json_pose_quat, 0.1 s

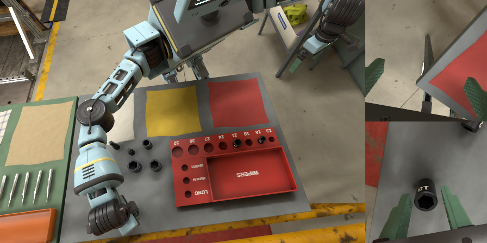R 557 -618 40, 1 1 -100, -100 -8 -1, 41. L 477 222 202, 0 0 -100, 0 -100 0, 110. Base. Camera 655 -416 775, -37 18 -91, 55 84 -6
{"right": {"position": [0.557, -0.618, 0.040], "rotation": [0.007, -0.736, 0.677, 0.001], "gripper": 0.041}, "left": {"position": [0.477, 0.222, 0.202], "rotation": [0.000, 1.000, 0.000, 0.000], "gripper": 0.110}, "base": [0.000, 0.000, 0.000]}

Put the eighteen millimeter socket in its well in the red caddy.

{"right": {"position": [0.557, -0.618, 0.037], "rotation": [0.008, -0.736, 0.677, 0.001]}, "left": {"position": [0.477, 0.223, 0.202]}}
